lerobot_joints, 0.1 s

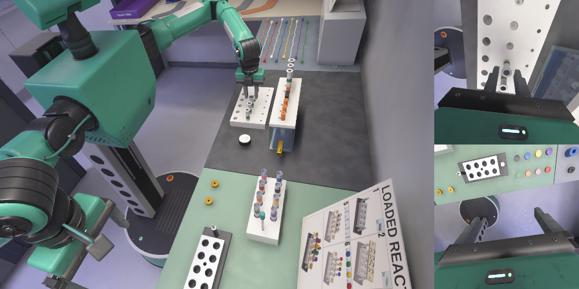R joints 11 96 18 119 -71 112 -147, 381 -479 321, 0 0 -100, 0 -100 0, 110. L joints 91 62 -98 121 -93 84 -31, 483 289 92, 0 0 -100, 100 0 0, 31. Torso joints 630. Base. Camera 680 -546 748, -30 61 -74, 95 28 -15
{"right_j1.pos": 10.6, "right_j2.pos": 95.5, "right_j3.pos": 17.7, "right_j4.pos": 118.6, "right_j5.pos": -70.5, "right_j6.pos": 111.6, "right_j7.pos": -147.3, "right_grip.pos": 100, "left_j1.pos": 91.4, "left_j2.pos": 62.2, "left_j3.pos": -98.2, "left_j4.pos": 121.1, "left_j5.pos": -93.0, "left_j6.pos": 83.8, "left_j7.pos": -31.1, "left_grip.pos": 28, "t1.pos": 630.4, "forward.pos": 0.0, "left.pos": 0.0, "turn_left.pos": 0.0}

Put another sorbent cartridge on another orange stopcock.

{"right_j1.pos": 10.7, "right_j2.pos": 95.4, "right_j3.pos": 17.6, "right_j4.pos": 118.6, "right_j5.pos": -70.6, "right_j6.pos": 111.7, "right_j7.pos": -147.3, "right_grip.pos": 100, "left_j1.pos": 91.4, "left_j2.pos": 61.9, "left_j3.pos": -100.4, "left_j4.pos": 120.9, "left_j5.pos": -94.2, "left_j6.pos": 81.8, "left_j7.pos": -30.9, "left_grip.pos": 28, "t1.pos": 630.5, "forward.pos": 0.0, "left.pos": 0.0, "turn_left.pos": 0.0}
